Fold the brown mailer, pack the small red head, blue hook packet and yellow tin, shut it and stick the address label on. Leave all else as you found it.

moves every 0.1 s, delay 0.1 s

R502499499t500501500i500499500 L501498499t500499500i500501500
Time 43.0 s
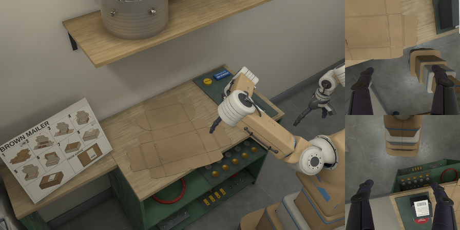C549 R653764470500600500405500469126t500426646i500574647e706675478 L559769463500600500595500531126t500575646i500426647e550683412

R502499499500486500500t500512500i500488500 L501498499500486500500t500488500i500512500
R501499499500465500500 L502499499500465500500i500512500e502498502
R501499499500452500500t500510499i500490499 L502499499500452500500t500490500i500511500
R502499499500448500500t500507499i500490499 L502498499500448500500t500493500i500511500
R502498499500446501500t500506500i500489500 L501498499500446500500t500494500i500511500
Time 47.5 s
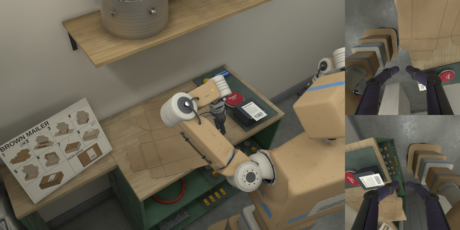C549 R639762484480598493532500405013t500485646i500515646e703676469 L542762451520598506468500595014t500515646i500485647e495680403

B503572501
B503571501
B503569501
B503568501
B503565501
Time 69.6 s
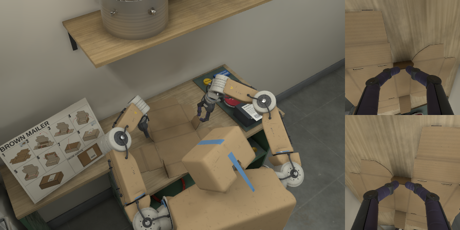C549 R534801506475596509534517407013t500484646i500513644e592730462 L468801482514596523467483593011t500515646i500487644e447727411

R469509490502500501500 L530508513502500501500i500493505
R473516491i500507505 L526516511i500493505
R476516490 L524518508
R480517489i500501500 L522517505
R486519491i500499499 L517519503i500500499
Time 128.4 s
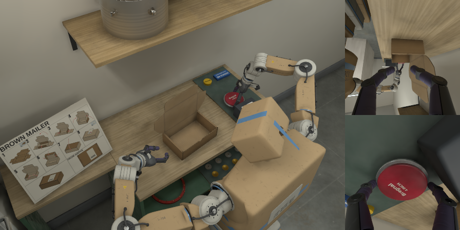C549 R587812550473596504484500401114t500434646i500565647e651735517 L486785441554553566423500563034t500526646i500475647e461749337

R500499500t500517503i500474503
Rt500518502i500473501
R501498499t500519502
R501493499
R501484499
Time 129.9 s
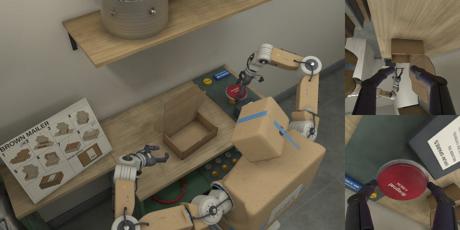C549 R586793544473596505483500401110t500436647i500563647e652726513 L486785441554553565423500563034t500526646i500475647e461749337

R466495461
R465497461
R465497462
R464498462e468491495
R463499463
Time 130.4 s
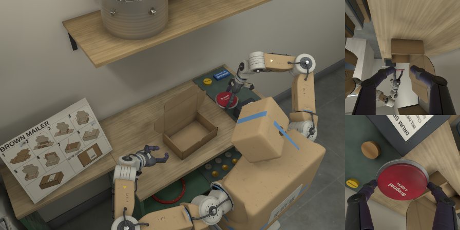C549 R566790522473596505483501401110t500436647i500563647e637721511 L486785441554553565423500563034t500526646i500475647e461749337

R462499465
R461501467
R461502469
R461502469
R461504469
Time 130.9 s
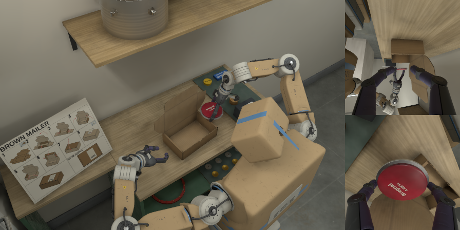C549 R545791505473596505483500401110t500436647i500563647e616719505 L486785441554553566423500563034t500526646i500475647e461749337

R463511471e460505483
R467521476e464510485
R477534483
R487542491
R495540497
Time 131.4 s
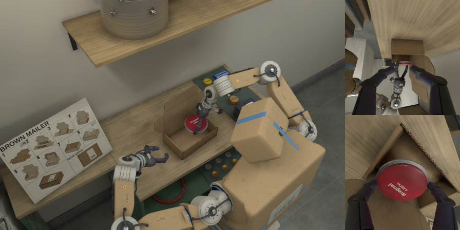C549 R528800493474596505483500401110t500436647i500563647e600723499 L486786441554553566423500563034t500526646i500475647e461749337

R499533500
R501524500
R502516500t500513502i500479503
R502509500t500504501i500493502
R502504500t500499500i500501500
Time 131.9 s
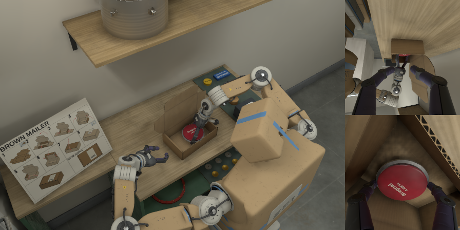C549 R526816492473596505483500401111t500436647i500563647e596733502 L486785441554553566423500563034t500526646i500475647e461749337

Rt500497500i500503500
Rt500495500i500505500
R501501500t500494500i500507500
Rt500494499i500508499
Ri500506499
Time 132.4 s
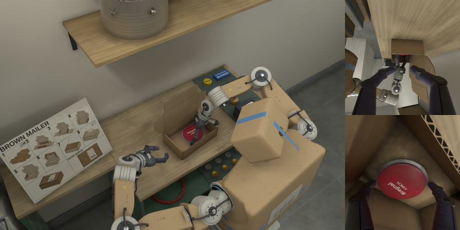C549 R526817492472596504483500401122t500430647i500569647e596733503 L486785441554553566423500563034t500526646i500475647e461749337

R502496500i500504499
R503478500t500499499
R503458501i500498500
R507448502t500501500e512470490
R512449504500501500500t500506501i500494501
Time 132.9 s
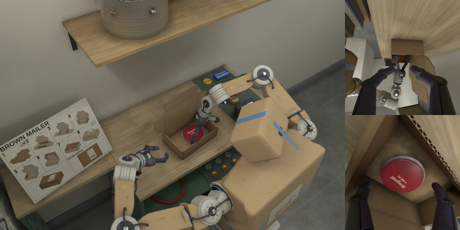C549 R527809492473596505483500401126t500426645i500574646e598729501 L486785441554553566423500563034t500526646i500475647e461749337

R526464515502505501500i500494500
R538481526503508502500t500505500i500495500
R543490532504510503500t500503500i500496500
R544491533504511503500t500500501i500497501
R544490532504511503500t500506502i500488503e543496512
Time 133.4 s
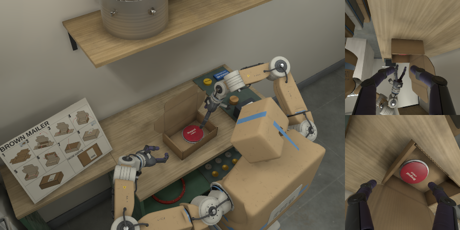C549 R541793502470595511473503404116t500433646i500566647e614720505 L486785441554553566423500563034t500526646i500475647e461749337

R543491532504511503500t500502501i500496501
R541493537505511503500t500508501i500487502
R535497541505510504500t500497498i500505498e537502504
R527501546504510504500t500497498i500507498e530504503
R520503550504511505500e522510506
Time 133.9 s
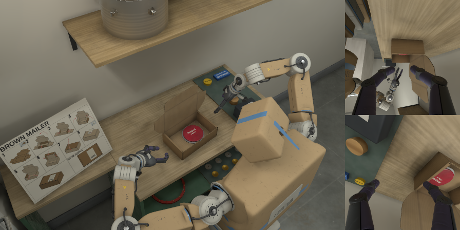C549 R563790524467591526453508412105t500437647i500558648e641720510 L486785441554553566423500563034t500526646i500475647e461749337

R514505551504511505500e514515508
R512506551505510505500e511518510
R512507552505510506500
R512506551505510506500
R512507552504510506500
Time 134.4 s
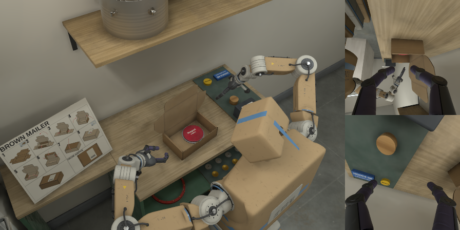C549 R570793552464585539437508423113t500434646i500565647e648729515 L486785441554553566423500563034t500526646i500475647e461749337

R512507552504510507500
R512507552505510507500
R512506551505509507500
R512506552505509508500
R511506550504509508500
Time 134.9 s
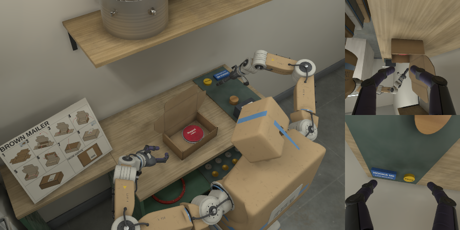C549 R576797580462578550424505435114t500434646i500565647e650738518 L486785441554553566423500563034t500526646i500475647e461749337

R509505543504507507500
R506504533504505506500e491508504
R504501518e493503502
Re496502501
R500498499501501501500
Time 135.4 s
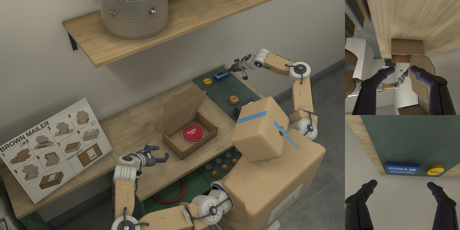C549 R580800597461572557418500443114t500434646i500565647e648741520 L486785441554553566423500563034t500526646i500475647e461749337

hold
hold
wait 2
R499498499
hold
hold
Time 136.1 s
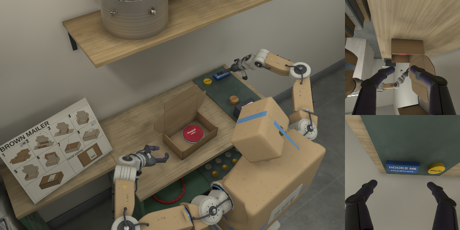C549 R580799597461571558417500444114t500434646i500565647e648742520 L486785441554553566423500563034t500526646i500475647e461749337

R500499498
hold
hold
R500517501500504500500
R498534503500507500500
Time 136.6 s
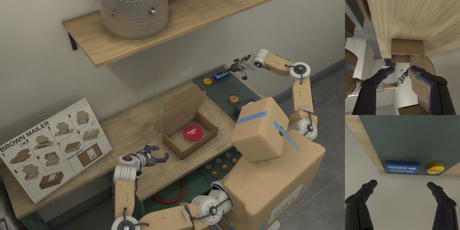C549 R580800597461571558417500444114t500434646i500565647e648742520 L486785441554553566423500563034t500526646i500475647e461749337

R497537505500506500500
R496527506t500508500i500495500
R498515504t500513500i500489500
R499507501i500489500
Rt500499501i500498501
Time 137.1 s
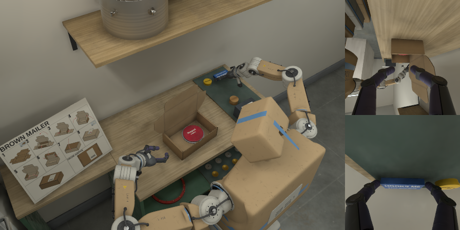C549 R578815600465572560413500450098t500443646i500558647e643749522 L486785441554553565423500563034t500526646i500475647e461749337

R501500499t500502502i500493502
Rt500509502i500484502
Rt500512501i500481501
R501499499t500514500i500479500
R501498499
R501493499
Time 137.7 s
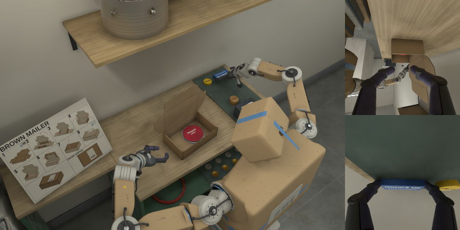C549 R578815600465572560414500450094t500444647i500555648e643750522 L486785441554553566423500563034t500526646i500475647e461749337

R501485498
R505469490
R510459483
R509468486e510481495
Re500491498
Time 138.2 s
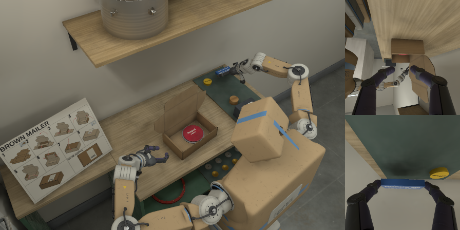C549 R580803596465571561414500450094t500444647i500555648e648745520 L486785441554553565423500564034t500526646i500475647e461749337

R500497499
hold
R501495497
R500479488500498500500
R497465477500496500500
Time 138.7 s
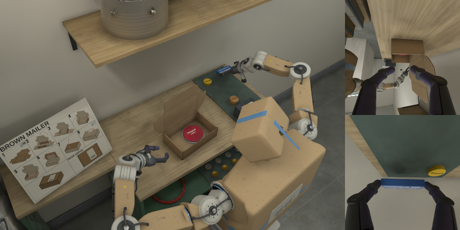C549 R581801595465572560414500450094t500444647i500555648e649742520 L486785441554553565423500563034t500526646i500475647e461749337

R493469463499496500500
R490482454499496499500
R489492449500496499500
R488496447500495500500
R488497447499495500500e499490496
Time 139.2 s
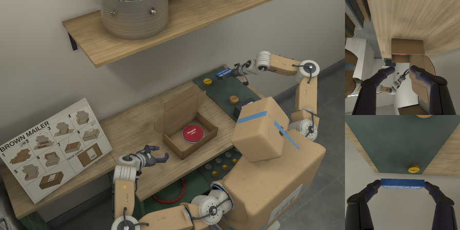C549 R576791573461572557418501443094t500444647i500555648e654736517 L486785441554553565423500563034t500526646i500475647e461749337

R488498448499496500500e494487496
R487498447499496500500
R487497446499495500500
R488497447499495499500
R488498447499495500500
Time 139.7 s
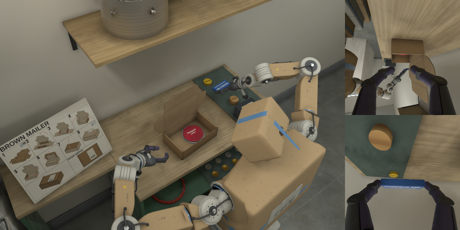C549 R568790543456572553423500436094t500444647i500555648e650728514 L486785441554553565423500563034t500526646i500475647e461749337

R487498447500495500500e473480492
R486498447500495500500e467471484
R482498450499496500500e462468479
R478499452499496500500e457474478
R471501456500495500500e453483480
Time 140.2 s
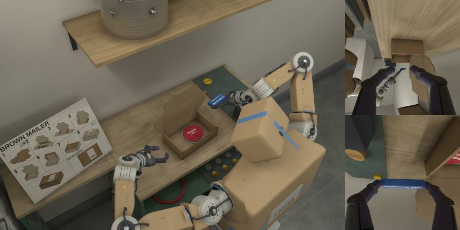C549 R559789517452572550428500431094t500444647i500555648e632714506 L486785441554553566423500563034t500526646i500475647e461749337

R465502461500495500500e451491480
R460502465499495500500e453496480
R460502467500495501500
R460505468500496501500
R462511470500496501500
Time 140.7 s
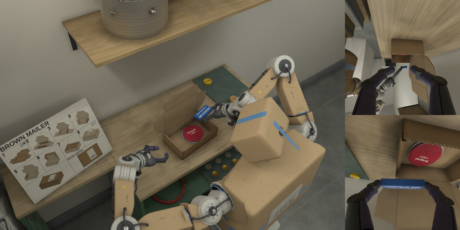C549 R537792498449572546434500425094t500444647i500555648e607712494 L486785441554553565423500563034t500526646i500475647e461749337

R470523478500497501500
R479535486500498501500e465523491
R489538493
R497532497
R501524499
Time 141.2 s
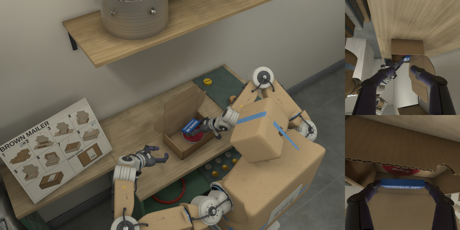C549 R527807491447572545436500423094t500444647i500555648e592720489 L486785441554553566423500563034t500526646i500475647e461749337

R502516500t500510500i500485500
R502509501t500503500i500495500
R502503501t500499500i500501500
Rt500497500i500503500
Rt500496500i500504500
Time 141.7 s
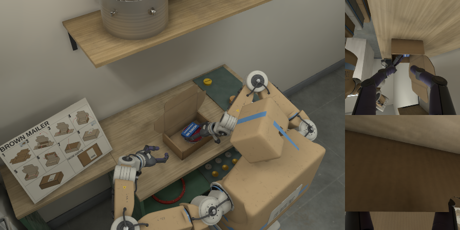C549 R527814491447572545436500423098t500443647i500557647e588726490 L486785441554553566423500563034t500526646i500475647e461749337

hold
Rt500496500i500502500
hold
Ri500502500
R502499500i500502499
R503499500
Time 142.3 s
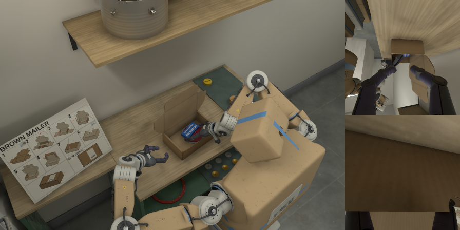C549 R527814491447572545436500423107t500437647i500561647e588726490 L486785441554553566423500563034t500526646i500475647e461749337

hold
hold
hold
R502481500
R503463500
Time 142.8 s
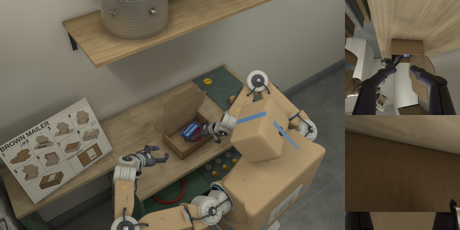C549 R527811491447572545436500423109t500437647i500562646e590725490 L486786441554553566423500563034t500526646i500475647e461749337

R507455501e524471499
R512459505t500506499i500494500e527474501
R524472515500502499500t500512499i500488500
R535484526499504499500t500511499i500488500
R541490532498504499500t500507500i500488500
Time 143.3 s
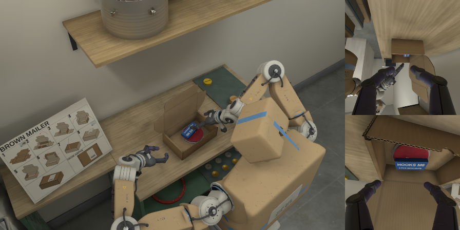C549 R536794497448572546434500425088t500447646i500553646e606713494 L486785441554553566423500563034t500526646i500475647e461749337

R542491533498505499500t500504500i500488500
R542491532499505498500t500504500i500489500e546499519
R540491533499505498500t500506500i500495500e547502516
R536493536499505499500t500508500i500497500
R530495542499506499500t500498500i500497500
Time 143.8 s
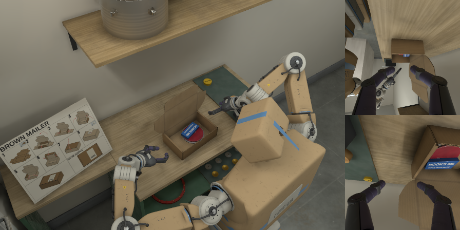C549 R557790516453574547428499431068t500456646i500541646e632714506 L486785441554553566423500563034t500526646i500475647e461749337

R517500546499506498500t500503500i500489499
R506503550499506498500i500497500
R499506551499505499500t500510500i500491499
R496507552499505500500t500501500i500503500e499516510
R494507552500505500500t500501500i500505500
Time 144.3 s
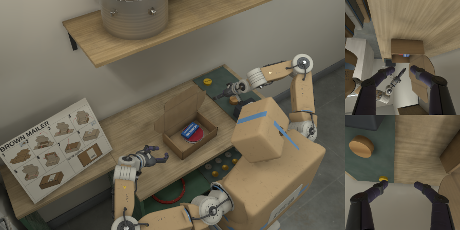C549 R561792539459577549422499437054t500461646i500532646e641723512 L486785441554553566423500563034t500526646i500475647e461749337

R493506551501505500500i500507501
R493507551500505499500
R494507551500505499500
R493507551501505500500
R493506550501505500500
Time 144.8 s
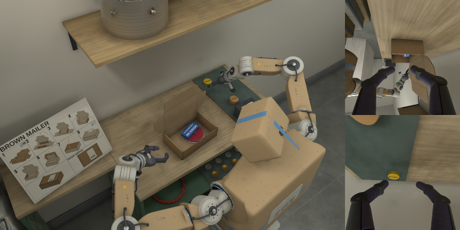C549 R558797569466579551416500445062t500460646i500539647e633731516 L486785441554553566423500563034t500526646i500475647e461749337

R493505543501505500500e469511500
R495503533501504500500
R497500518
hold
R499498499501500501500
